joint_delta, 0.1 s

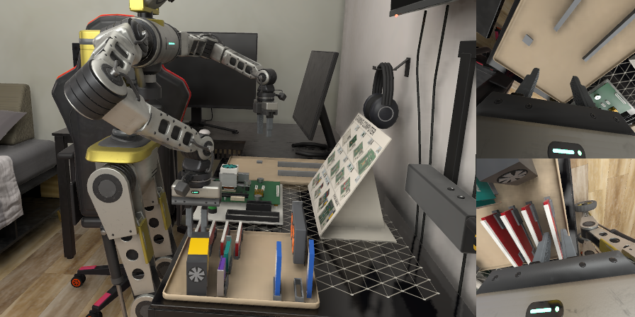R joints 21 76 -70 126 47 -63 148, 235 -301 797, 0 0 -100, -100 0 0, 21. L joints 90 76 -112 105 -96 69 -123, 381 392 911, 0 0 -100, 47 -88 0, 62. Torso joints 478. Base. Camera 392 -1267 1228, -6 97 -25, 100 7 2

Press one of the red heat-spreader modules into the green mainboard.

R499499500497499502499500 B500500500
